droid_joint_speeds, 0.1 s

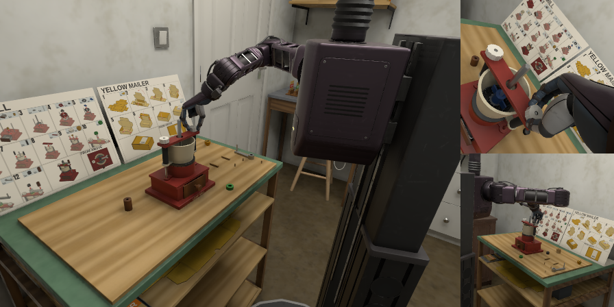R joints 96 67 -106 138 47 -71 81, 424 -186 217, 1 1 -100, 100 0 1, 17, tips 10 24 104, 20 51 105, 6 56 106, -8 36 47, -18 35 43. Torso joints 719. Base. Camera 150 594 523, 17 -89 -43, -98 -21 5

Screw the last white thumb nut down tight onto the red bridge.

[0.00, 0.00, 0.00, 0.00, 0.00, 0.00, 0.00, 0.97, 0.000, 0.000, 0.000, 0.000, 0.000, 0.000, 0.000, 0.000, 0.000, 0.000, 0.000, 0.000, 0.000, 0.000, 0.000, 0.000, 0.000, 0.000, 0.00]
